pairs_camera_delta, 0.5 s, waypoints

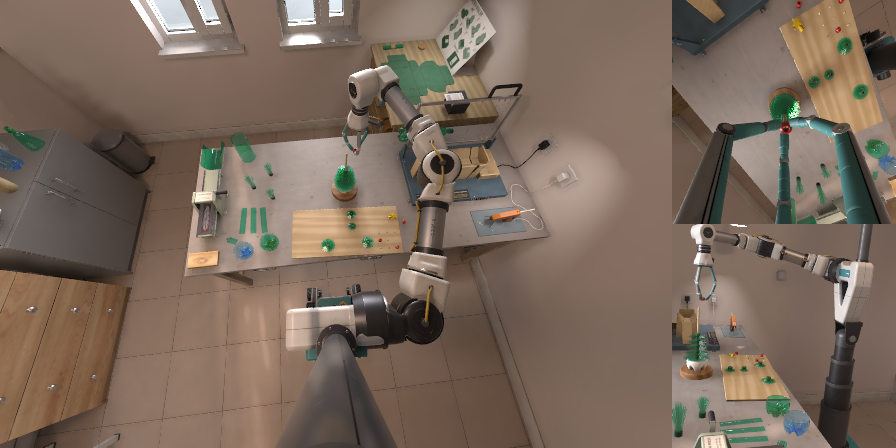R 83 -321 976, 0 37 93, -81 54 -22, 12, tips 0 -10 199, 13 8 200, -11 7 199. Base. Camera 1154, 0 -37 -93

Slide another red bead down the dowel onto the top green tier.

position x=-34 y=-7 z=+25 rotation rx=+0.3 ry=+0.1 rz=+0.1 grip=-12 thumb thumb_x=+0 thumb_y=+9 thumb_z=-3 index index_x=-15 index_y=-9 index_z=-6 middle middle_x=+13 middle_y=-6 middle_z=-5 | base forward=+0 left=+0 turn_left=+0.0
